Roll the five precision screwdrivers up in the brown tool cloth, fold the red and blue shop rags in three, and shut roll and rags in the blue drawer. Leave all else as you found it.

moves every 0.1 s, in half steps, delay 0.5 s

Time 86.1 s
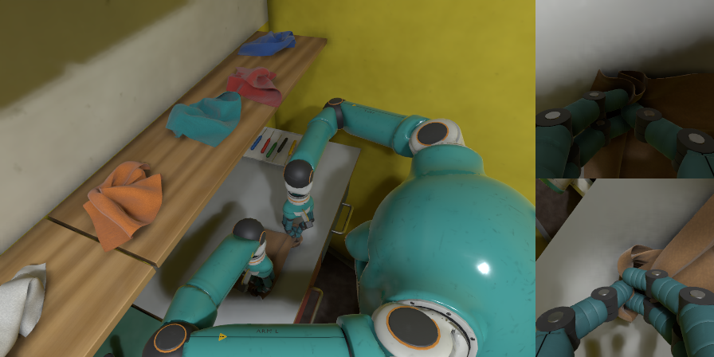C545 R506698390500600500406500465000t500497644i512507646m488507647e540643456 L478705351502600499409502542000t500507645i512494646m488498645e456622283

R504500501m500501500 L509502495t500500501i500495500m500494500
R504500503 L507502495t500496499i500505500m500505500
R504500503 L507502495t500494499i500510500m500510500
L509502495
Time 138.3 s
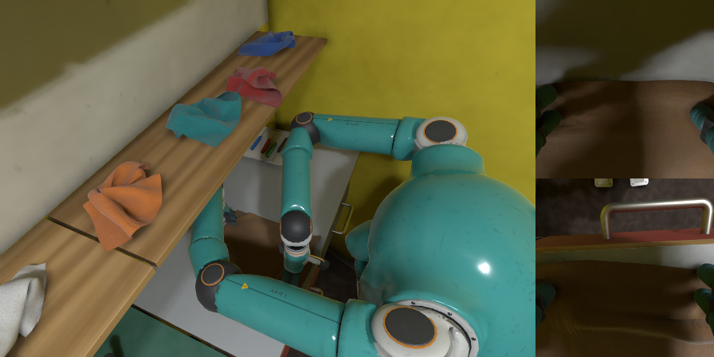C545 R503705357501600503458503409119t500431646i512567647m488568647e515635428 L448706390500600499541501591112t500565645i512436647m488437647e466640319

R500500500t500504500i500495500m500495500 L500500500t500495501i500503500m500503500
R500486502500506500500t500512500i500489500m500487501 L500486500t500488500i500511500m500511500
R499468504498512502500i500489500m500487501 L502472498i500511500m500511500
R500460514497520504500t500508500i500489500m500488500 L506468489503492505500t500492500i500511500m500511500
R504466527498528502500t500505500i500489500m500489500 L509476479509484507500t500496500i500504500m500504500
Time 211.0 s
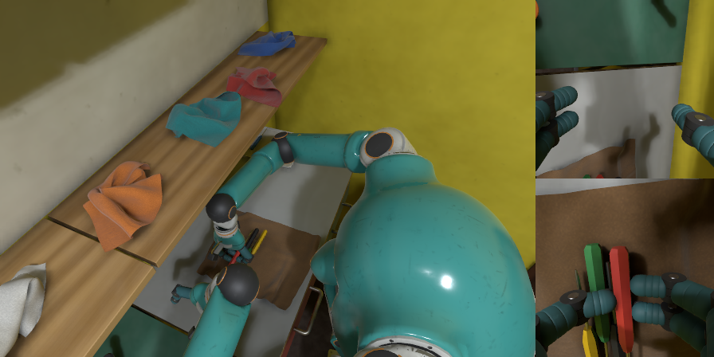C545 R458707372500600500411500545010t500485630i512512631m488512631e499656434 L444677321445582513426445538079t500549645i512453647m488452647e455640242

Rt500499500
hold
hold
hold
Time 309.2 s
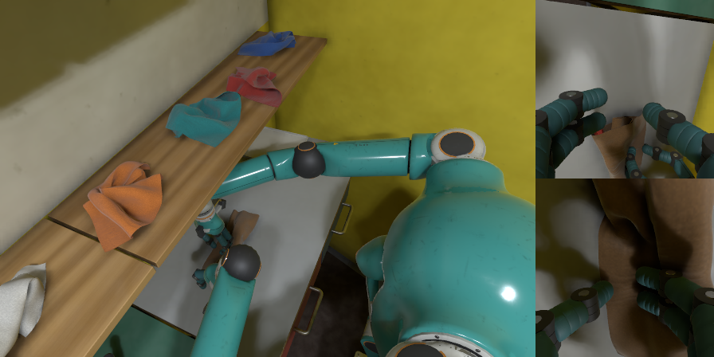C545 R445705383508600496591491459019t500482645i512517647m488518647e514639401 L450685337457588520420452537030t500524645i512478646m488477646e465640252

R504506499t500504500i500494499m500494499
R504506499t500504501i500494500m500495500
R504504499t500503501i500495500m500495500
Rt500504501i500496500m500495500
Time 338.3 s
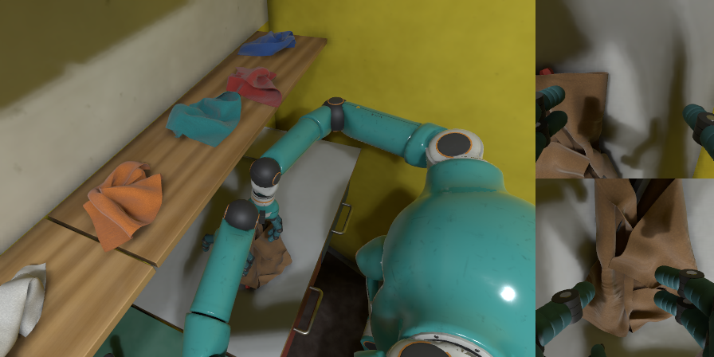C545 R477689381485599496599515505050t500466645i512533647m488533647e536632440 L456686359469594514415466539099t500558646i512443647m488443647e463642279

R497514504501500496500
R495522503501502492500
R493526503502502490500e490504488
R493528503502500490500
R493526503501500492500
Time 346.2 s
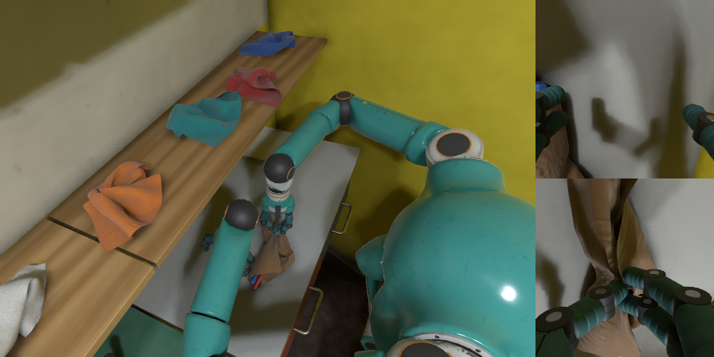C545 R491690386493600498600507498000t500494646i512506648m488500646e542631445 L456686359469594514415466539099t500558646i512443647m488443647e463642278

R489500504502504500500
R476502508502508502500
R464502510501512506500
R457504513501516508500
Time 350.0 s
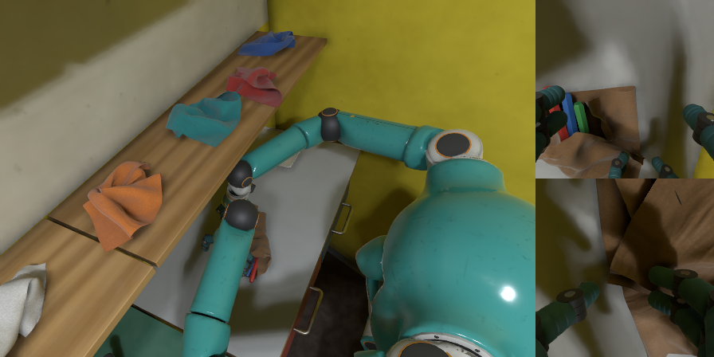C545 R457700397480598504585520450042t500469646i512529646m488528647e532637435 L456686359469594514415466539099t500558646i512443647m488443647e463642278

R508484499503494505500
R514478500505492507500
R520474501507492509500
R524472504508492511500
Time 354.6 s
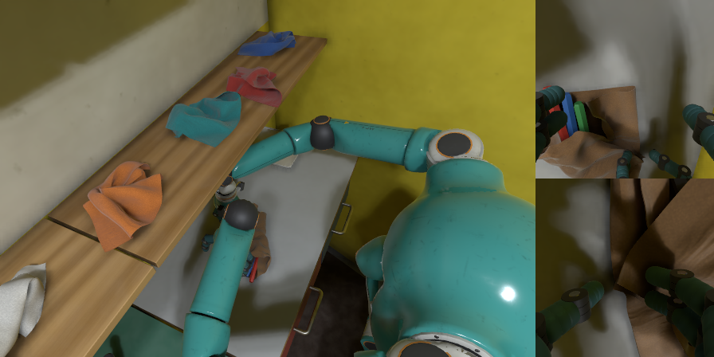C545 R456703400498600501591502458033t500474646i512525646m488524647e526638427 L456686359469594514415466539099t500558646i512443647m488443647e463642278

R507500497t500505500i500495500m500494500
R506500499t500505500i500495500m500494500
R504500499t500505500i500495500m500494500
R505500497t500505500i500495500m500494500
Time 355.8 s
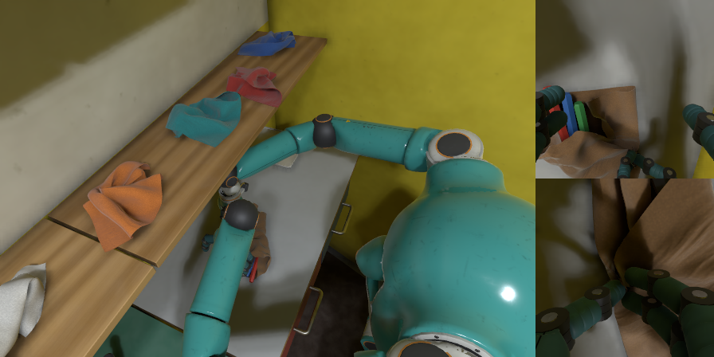C545 R459703398498600501591503458000t500492646i512507647m488503647e527638429 L456686359469594514415466539099t500558646i512443647m488443647e463642278

hold
hold
hold
R504494499502500502500
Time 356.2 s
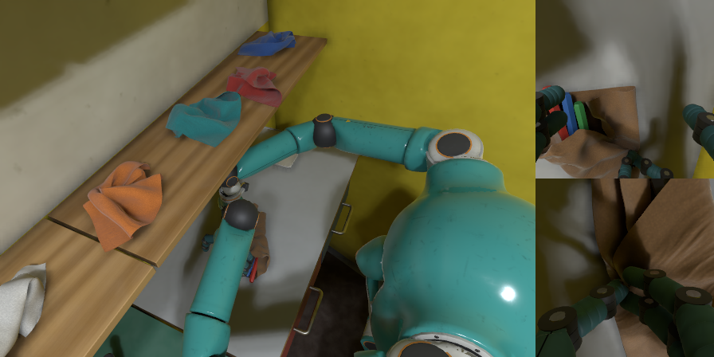C545 R459703398498600501591502458000t500494647i512506648m488502647e528638429 L456686359469594514415466539099t500558646i512443647m488443647e463642278

R509486497501500504500
R514480498503500509500e515482523
R518476499504500511500
R522476500504500511500
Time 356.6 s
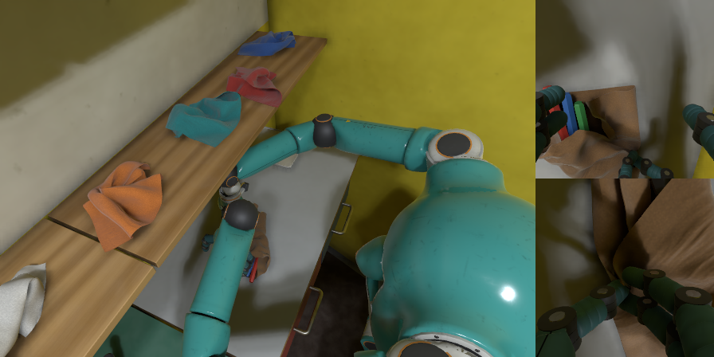C545 R459703398498600501591502458000t500495647i512506648m488500647e528638429 L456686359469594514415466539099t500558646i512443647m488443647e463642278

R524480500505500509500
R520486499503500507500
R514490500
R506494499502500500500
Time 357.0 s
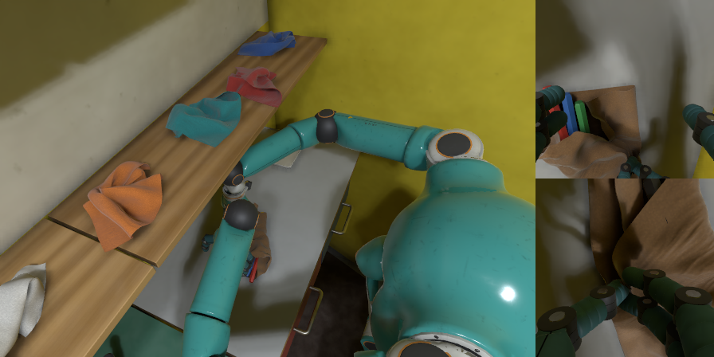C545 R461700398493600503591508459000t500495647i512506648m488500647e529636432 L456686359469594514415466539099t500558646i512443647m488443647e463642278

R502498500
R500500500500500500500
hold
R502500500
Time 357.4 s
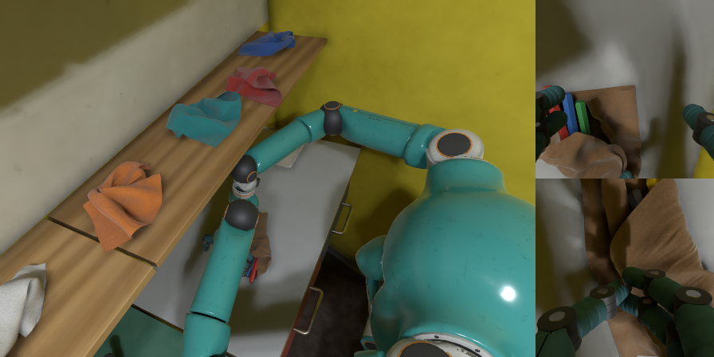C545 R465696398487599506590514459000t500495647i512506648m488500647e534634437 L456686359469594514415466539099t500558646i512443647m488443647e463642278

R512496500502500502500
R524488502
R536480504501500504500
R546478505501500504500
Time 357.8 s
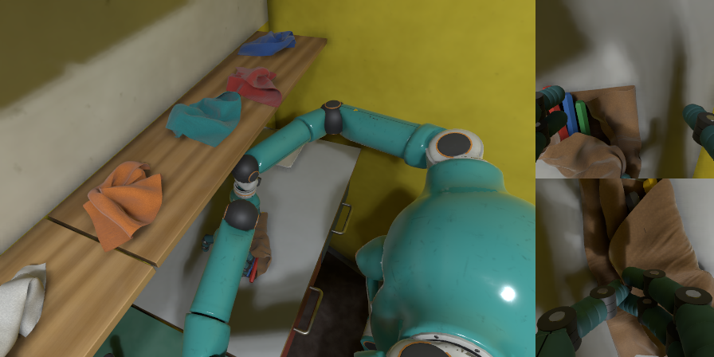C545 R465695398487599506590515459000t500495647i512506648m488500647e534633438 L456686359469594514415466539099t500558646i512443647m488443647e463642278

R552480506502498502500
R551482508
R553488510499494496500
R553496512497490491500
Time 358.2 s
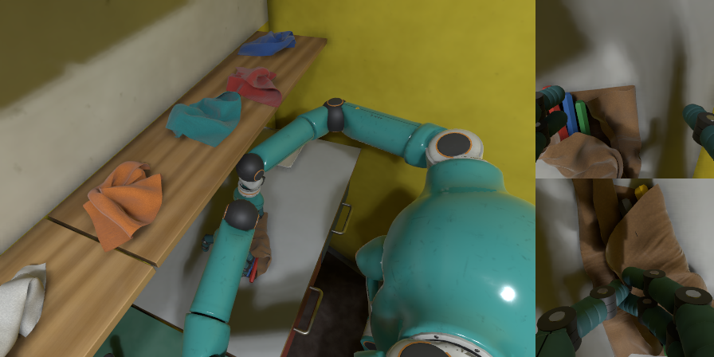C545 R469693398485599507590516459000t500495647i512506648m488500647e536632440 L456686359469594514415466539099t500558646i512443647m488443647e463642278

R552498514498490489500
R552500514498490489500
R551506512496492489500
R551514512496494487500
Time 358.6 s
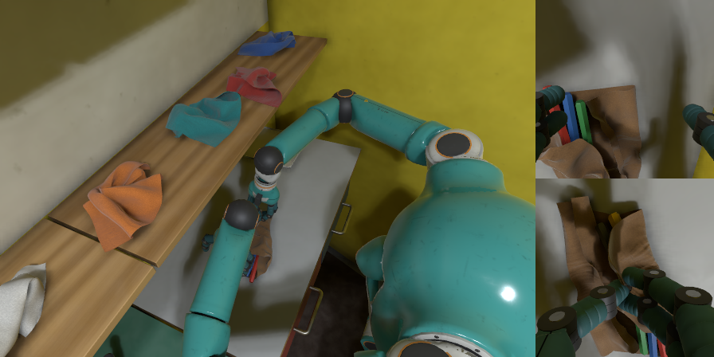C545 R480689400483598508590519460000t500495647i512506648m488500647e543630446 L456686359469594514415466539099t500558646i512443647m488443647e463642278

R549522512496494487500
R547526511494496489500
R547526510494496489500
R545524509496496489500
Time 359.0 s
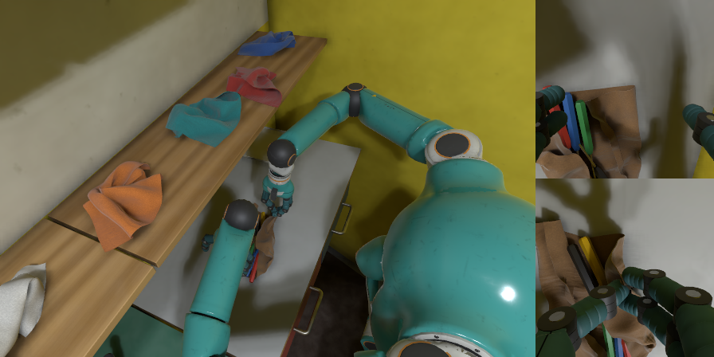C545 R491689403490599505594511467000t500495647i512506648m488500647e551628451 L456686359469594514415466539099t500558646i512443647m488443647e463642278

R537520508496496489500
R525514506497498493500
hold
R504502501500500498500
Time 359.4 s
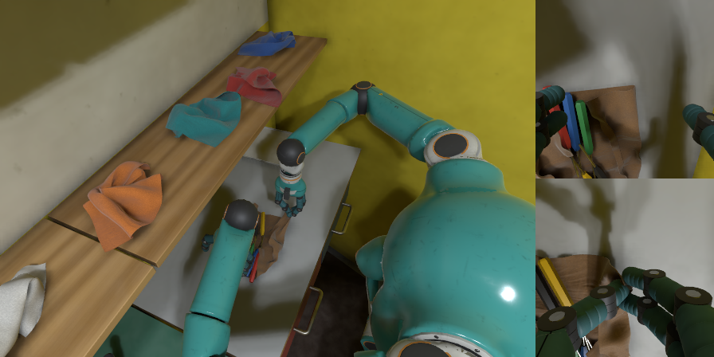C545 R502694405498600500595502470000t500495647i512506648m488500647e558629454 L456686359469594514415466539099t500558646i512443647m488443647e463642278

hold
hold
hold
R500500500500500502500 L502500512500496500500t500495500i500504500m500504500
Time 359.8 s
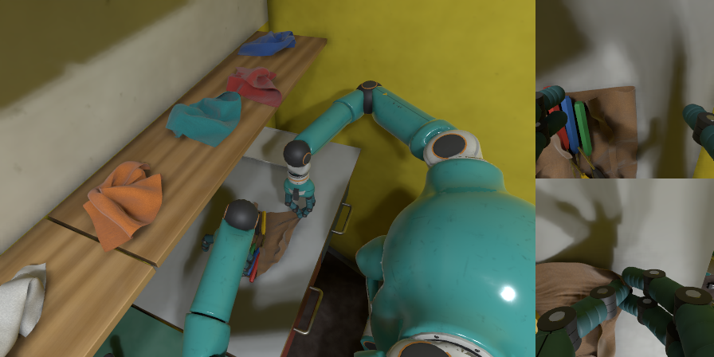C545 R509697406504600498596496472000t500495647i512506648m488500647e563631456 L456686359469594514415466539099t500558646i512443647m488443647e463642278

R502502498498500502500 L506502525502492500500t500488500i500512500m500512500
R504506499498502502500 L508504540502490502500i500512500m500512500
R506506501495502503500 L511504548501488504500t500492500i500512500m500512500
R506506501495502503500 L510504552501486504500t500496500i500512500m500512500
R506506499495502503500 L512504553501484504500t500496500i500512500m500512500
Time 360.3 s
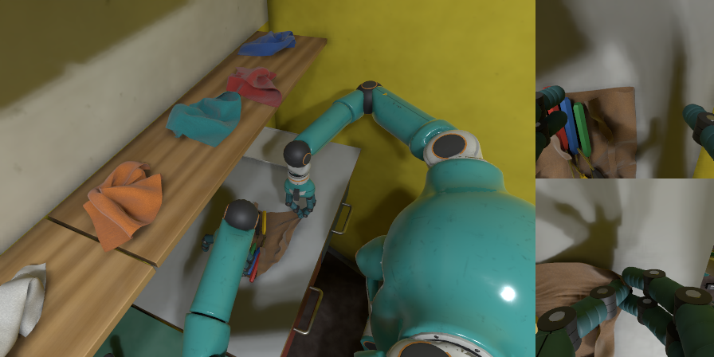C545 R509697406505600498596495472000t500495647i512506648m488500647e563631456 L456686359469594514415466539099t500558646i512443647m488443647e463642278

R506508499497502504500 L512504553501484504500t500494500i500512500m500511500
R508508499497502504500 L512504553501486504500t500492500i500505500m500505500
R509508497495502503500 L512506553502486502500t500489500i500504500m500504500
R506506499495502503500 L512510553502486502500t500499500
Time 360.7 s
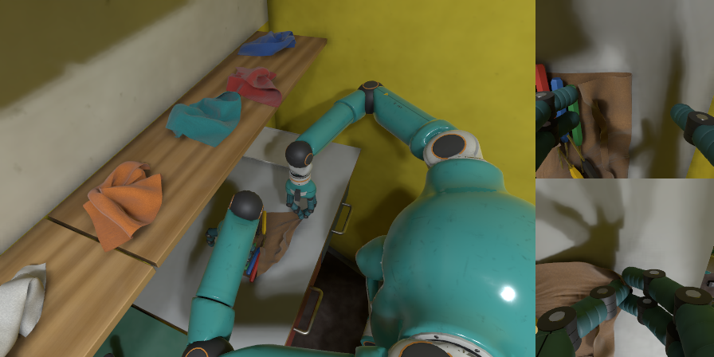C545 R510698406503600496596496472000t500495647i512506648m488500647e565631457 L458686367467593512413464533075t500547646i512455647m488455647e464643287

R504506499495502503500 L512510553501488504500t500497499i500506499m500506499
R506506499495502503500 L512510553501488504500t500498500i500501500m500501500
R506506499495502503500 L512510551502488502500t500495500i500502500m500502500
R506506499497502504500 L512510551502488502500t500497500i500499500m500499500
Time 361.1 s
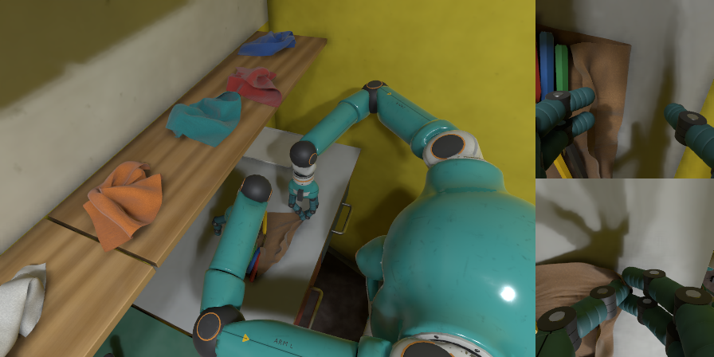C545 R511700406500600493595498470000t500495647i512506648m488500647e568632458 L460687378463592509410461522056t500541646i512468647m488467647e468643300

R506506499497500504500 L512510551499488504500i500501500m500501500
R506506499495500503500 L512508551499488504500t500498500i500499500m500499500
R504506499495502503500 L510508540502490502500
R502504498 L506506527502494502500
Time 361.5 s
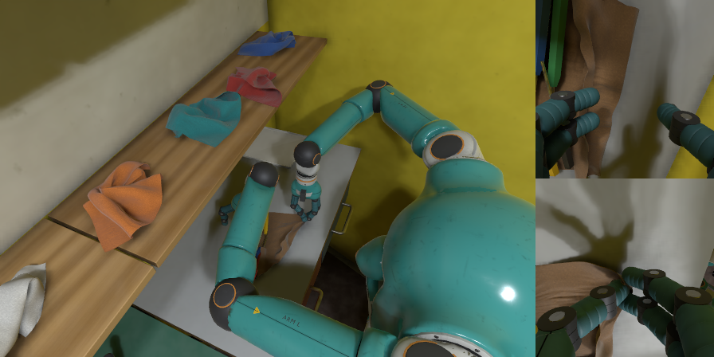C545 R512701405498599490595499469000t500495647i512506648m488500647e571632459 L462689389460591506410459513047t500535645i512471646m488471646e473643313

hold
L501500504
hold
hold
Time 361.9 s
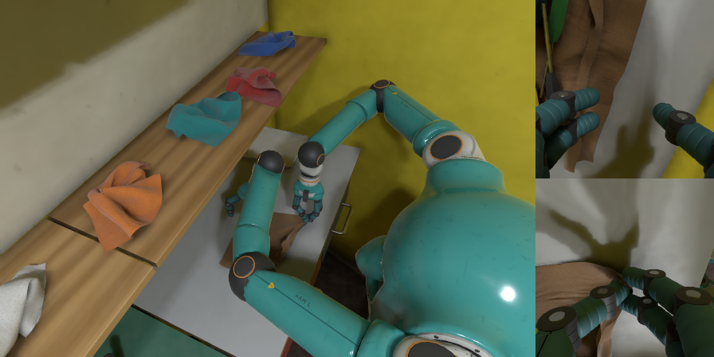C545 R514703405495599488595501468000t500495647i512506648m488500647e574632459 L465691400458591501410458505044t500532645i512471646m488471646e482641325

L502504500501500496500
L502510502501500494500
L503516505500502490500
L505518507500504488500
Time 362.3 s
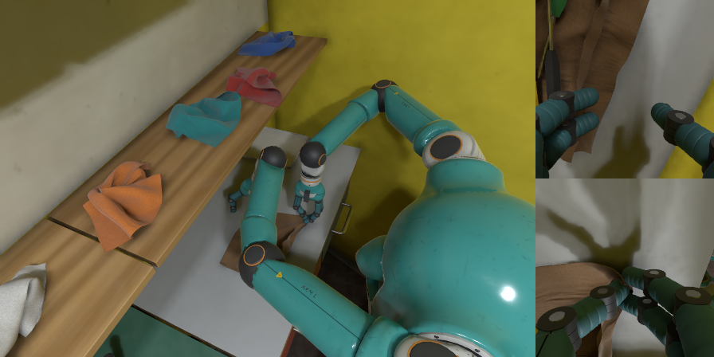C545 R514703405494599486595501468000t500495647i512506648m488500647e575632460 L465692404457590501410457502044t500531646i512471646m488470646e485641329

R502500500 L507520507500504488500
L507520505500506488500
L505522505498504489500
L502524502499502492500
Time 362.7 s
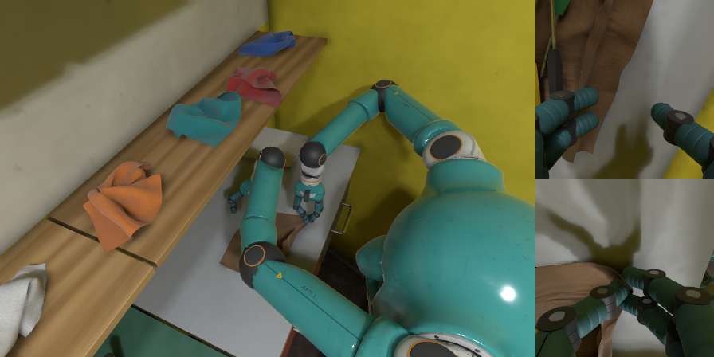C545 R514703405494599487595501468000t500495647i512506648m488500647e575632460 L466694404459591501409459502044t500531646i512471646m488470646e485641329

L502522502
L502518500
L502510500
hold
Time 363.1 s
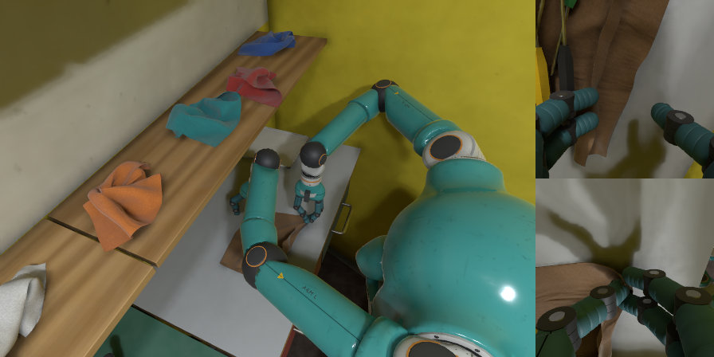C545 R514703405494599486595501468000t500495647i512506648m488500647e575632460 L467698405468595502405468506044t500531646i512471646m488470646e486643329

hold
Li500499500
hold
hold
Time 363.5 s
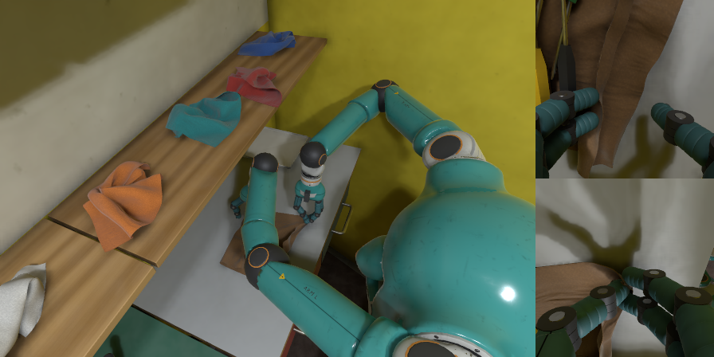C545 R514703405494599486595501468000t500495647i512506648m488500647e575632460 L468702406471596502405470506043t500531646i512471646m488470646e487644330

L502500500500504500500
L504500499500506500500
L508500499500510500500
L512500500498514500500
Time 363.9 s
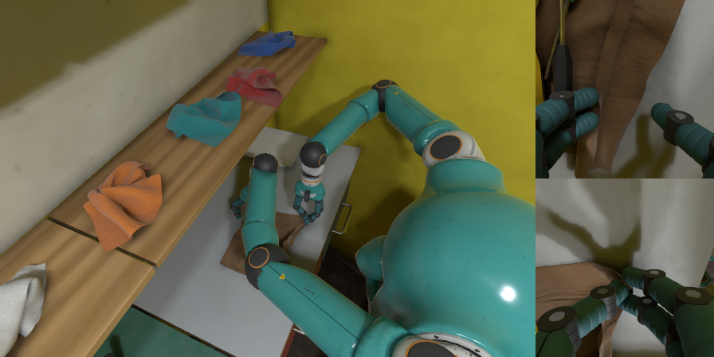C545 R514703405494599486595501468000t500495647i512506648m488500647e575632460 L468702406471596502405470506044t500531646i512471646m488470646e487645330

L514500500500516500500
L512500500500516500500
L512500500500516500500
L514500500500516500500
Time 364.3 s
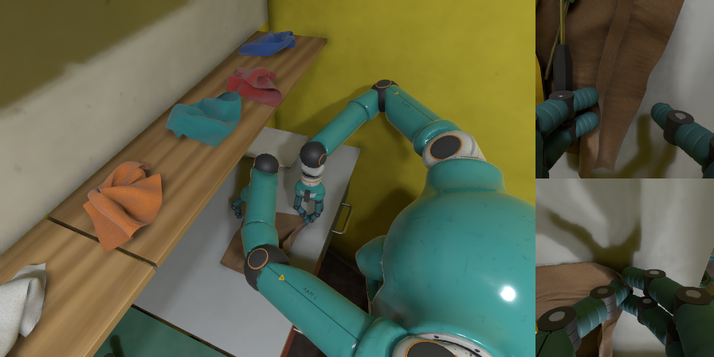C545 R514703405494599486595501468000t500495647i512506648m488500647e575632460 L468702406471596503405470509044t500531646i512470646m488470646e487645329

L514500498500516500500
L512500498500516500500
L512500498500516500500
L512500500500516500500
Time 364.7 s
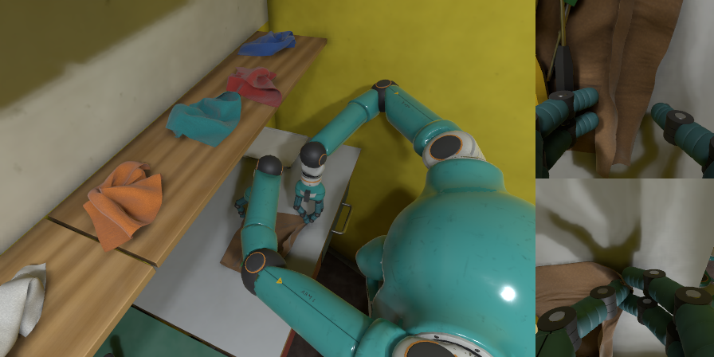C545 R514703405494599486595501468000t500495647i512506648m488500647e575632460 L471702406471596506407470520044t500531646i512470646m488470646e486646328

L512502500500514500500
L508500499500510500500
L504500501500506500500
hold
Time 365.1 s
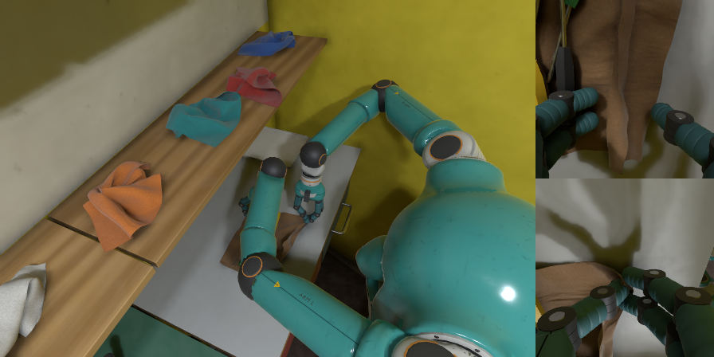C545 R514703405494599486595501468000t500495647i512506648m488500647e575632460 L474702406472595510410470531044t500531646i512470646m488470646e484646326

Li500499501
L500500500
hold
hold
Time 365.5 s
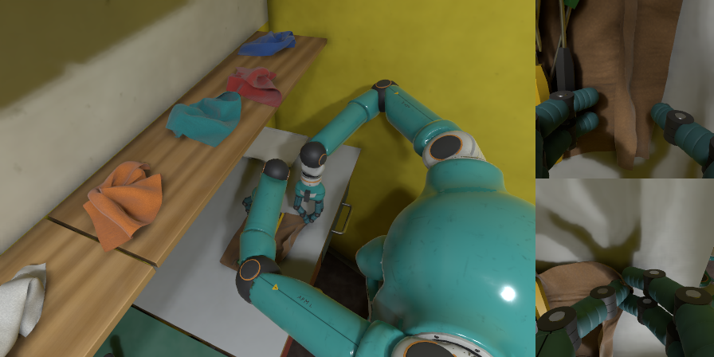C545 R514703405494599486595501468000t500495647i512506648m488500647e575632460 L476702405473595512413470539044t500531646i512471646m488470646e483647324

Rt500505497i500495497m500499499 L498494500i500499500
Rt500491499i500509499m500513501 L496482499
Rt500481499i500517499m500522501 L493470495500502500500
Rt500476500i500523500m500526501 L488466488500504500500
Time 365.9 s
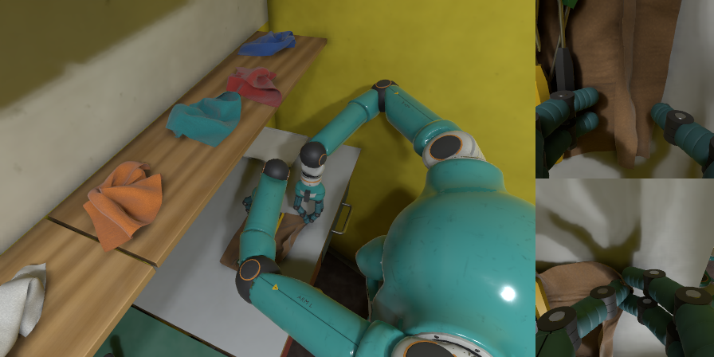C545 R514703405494599486595501468000t500495647i512506648m488500647e575632460 L476702406473595513413470540044t500531646i512470647m488470646e483647324

Rt500479500i500519500m500520500 L481468479502508502500
Rm500513499 L476472470501514504500
Rm500507499 L475476464501516504500
L474478461501516504500
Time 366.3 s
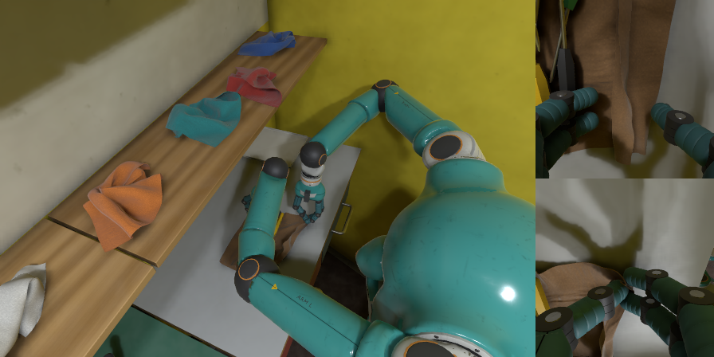C545 R514703405494599486595501468000t500491646i512509647m488506647e575632460 L476700405473595513413470540044t500531646i512470647m488470646e483646324

L474486459502518502500
L474498457500520500500
L475504455498520498500
L474504457496518497500
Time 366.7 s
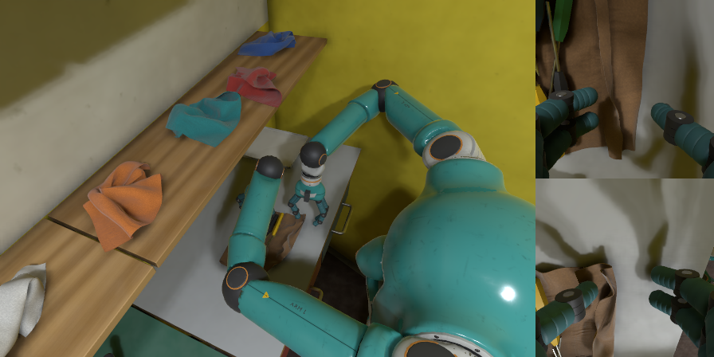C545 R514703405494599486595501468045t500468646i512530647m488529647e575632460 L472693400472595516417468546044t500531646i512470647m488470646e477643319

L474506457496518497500
L475506455496518497500
L478504460497516495500
L484502473498512498500
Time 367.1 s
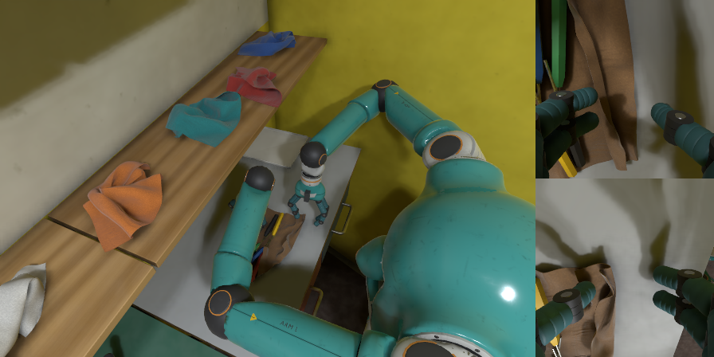C545 R514703405494599486595501468048t500467646i512532647m488532647e575632460 L466691391473594520425467557044t500531646i512470647m488470646e471643308

L490502486500508500500
L497502493
hold
L500500500
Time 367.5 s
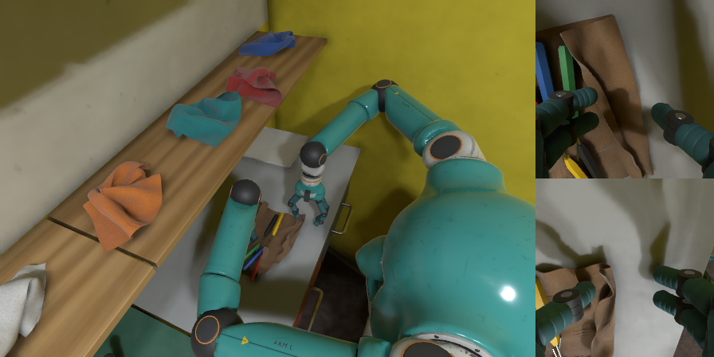C545 R514703405494599486595501468048t500467646i512532647m488532647e575632460 L461692382478595521432470567044t500531646i512470647m488470646e466643297

hold
hold
R496490499502500500500e492488499
R492476499504502499500
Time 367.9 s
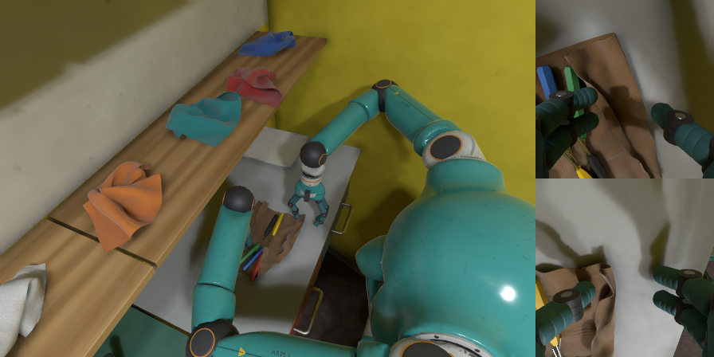C545 R514703405494599486595501468048t500467646i512532647m488532647e575632460 L459692379480595522436470571044t500531646i512470647m488470646e465643292

R486466498507504497500
R478466497509506495500
R464474496511506498500
R454482495512508500500
R451486492512508500500
R451488492510508500500
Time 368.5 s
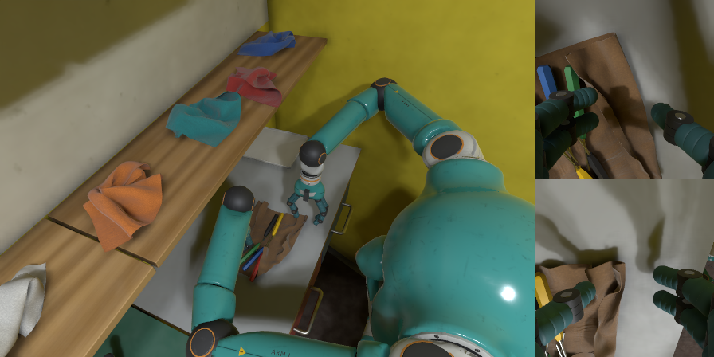C545 R513701405494599488594502467048t500467646i512532647m488532647e573630459 L459692379480595522436470570044t500531646i512470647m488470646e465643292

R451494492506506499500
R451498492504504499500
R451504490502502498500
R453508489500500498500
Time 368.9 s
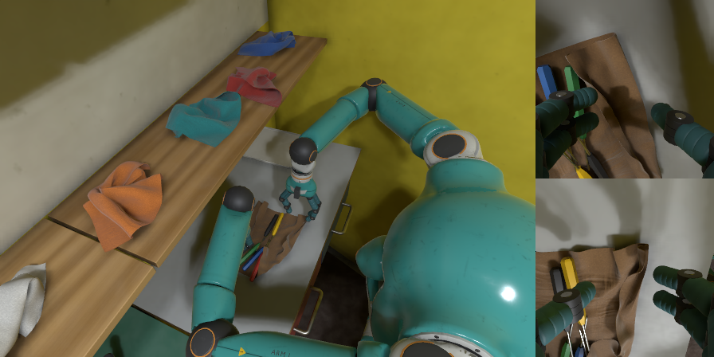C545 R506695404495600496593503463048t500467646i512532647m488532647e564629457 L459692379480595522436470570044t500531646i512470647m488470646e465643292

R461510490498500498500
R473506494
R488504496
hold
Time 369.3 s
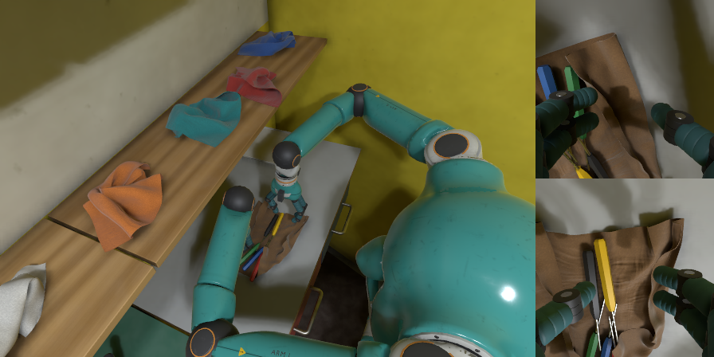C545 R496693403496600501591504459048t500467646i512532647m488532647e553630452 L459692379480595522436470570044t500531646i512470647m488470646e465643292

R500500500
hold
R500500500
R500508500
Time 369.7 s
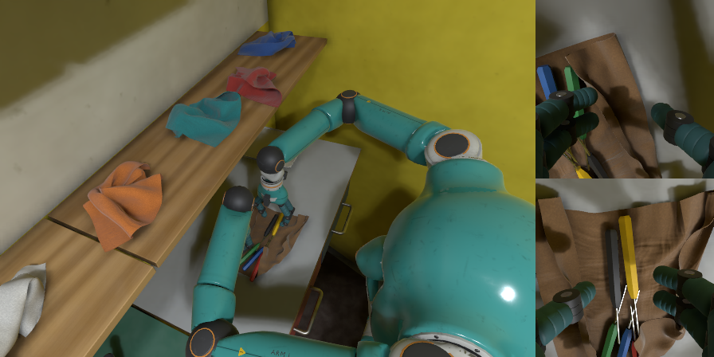C545 R488695401498600501591502458048t500467646i512532647m488532647e546632448 L459692379480595522436470570044t500531646i512470647m488470646e465643292

R500516502500498498500
R500522502498498498500
R500526502498498498500
R500532502498498498500
R500532500498496498500
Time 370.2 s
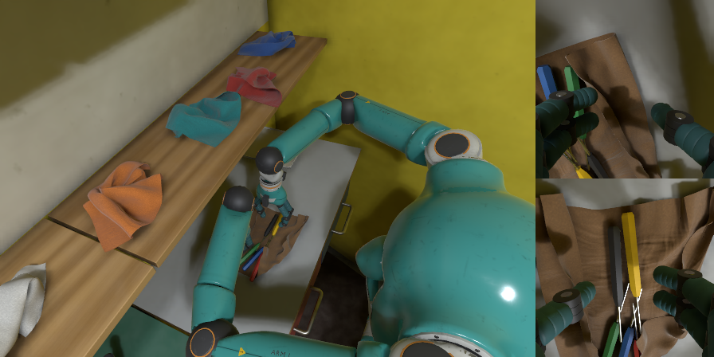C545 R487695400498600501591502458048t500467646i512532647m488532647e546632448 L459692379480595522436470570044t500531646i512470647m488470646e465643292

R500524500498498498500
R500514502
R502508500
hold
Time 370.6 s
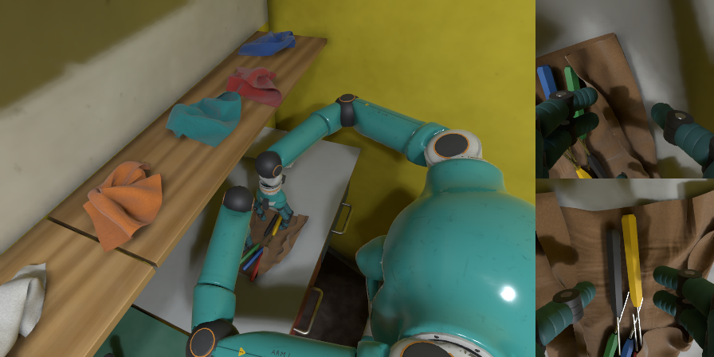C545 R487700401500600500592500460048t500467646i512532647m488532647e546635447 L459692379480595522436470570044t500531646i512470647m488470646e465643292

hold
hold
Rt500506500i500494500m500495500
hold
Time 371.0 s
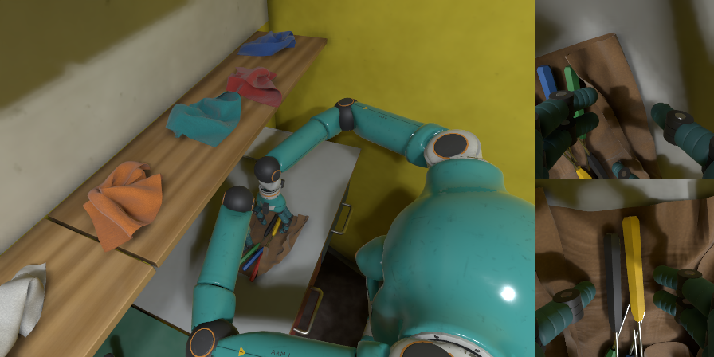C545 R487705401501600499592499461048t500467646i512532647m488532647e546638447 L459692379480595522436470570044t500531646i512470647m488470646e465643292

Rt500506500i500494500m500495500
Rt500506500i500494500m500495500
Rt500506500i500494500m500495500
Rt500506500i500494500m500495500
Rt500506500i500494500m500495500
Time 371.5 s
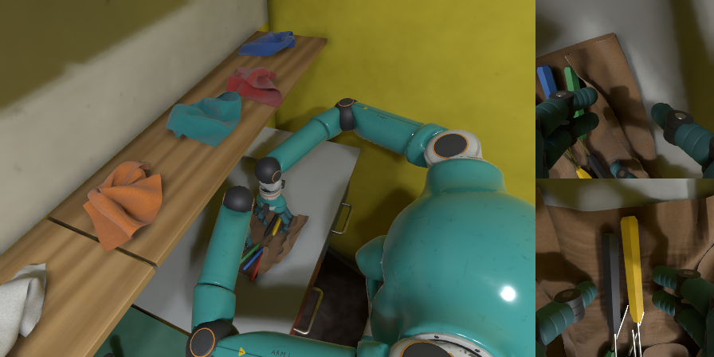C545 R487705401501600499592499461043t500469646i512529647m488530647e546638447 L459692379480595522436470570044t500531646i512470647m488470646e465643292

Rt500500499i500499499m500495500
Rt500499499i500500499m500495500
Rm500495500
Rm500495500
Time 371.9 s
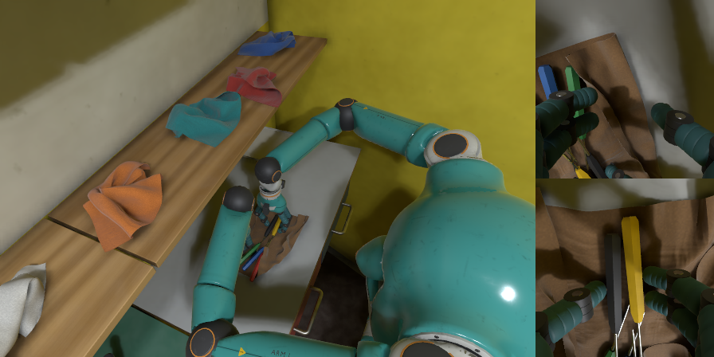C545 R487705401501600499592499461030t500476646i512522647m488524647e546638447 L459692379480595522436470570044t500531646i512470647m488470646e465643292

Rt500502500i500499500m500499500
Rt500506498i500496499m500497498
Rm500497498
Rt500505498i500496499
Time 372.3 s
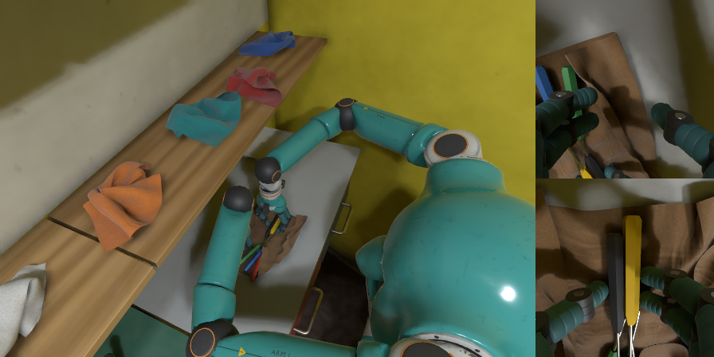C545 R487705401501600499592499461026t500477645i512521646m488519647e546638447 L459692379480595522436470570044t500531646i512470647m488470646e465643292

Rt500505499m500496499
hold
hold
Rt500504499
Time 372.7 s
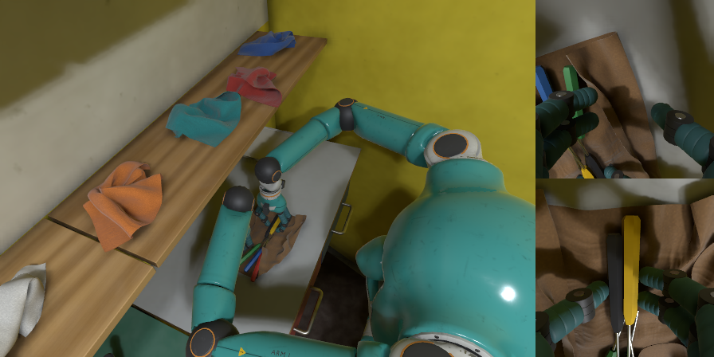C545 R487705401501600499592499461023t500478645i512519646m488517646e546638447 L459692379480595522436470570044t500531646i512470647m488470646e465643292

hold
hold
hold
hold
